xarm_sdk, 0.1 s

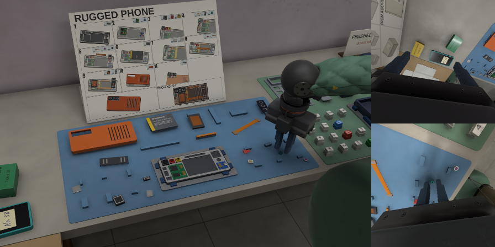R 597 -353 789, 0 0 -100, -93 -38 0, 17. L 784 422 998, 0 0 -100, 0 -100 0, 110. Camera 34 266 1506, 67 -38 -64, -47 -88 4
right.set_servo_cartesian([597.5, -353.1, 789.4, 179.9, 0.1, -68.0])
right.set_gripper_position(134)
left.set_servo_cartesian([783.5, 422.1, 997.9, -179.9, 0.1, 0.0])
left.set_gripper_position(850)

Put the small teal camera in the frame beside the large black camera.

right.set_servo_cartesian([598.5, -352.4, 786.6, 179.9, 0.0, -68.1])
left.set_servo_cartesian([783.9, 422.3, 997.5, -179.9, 0.1, 0.0])
